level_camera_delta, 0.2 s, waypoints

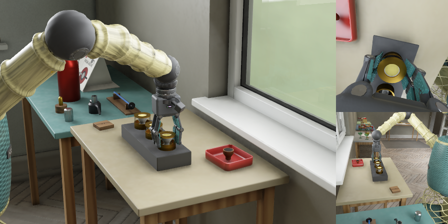R -9 665 1673, 1 100 0, -94 0 -33, 57. Camera 746, 0 32 95, 100 1 0

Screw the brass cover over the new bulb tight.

R500500501500511500491
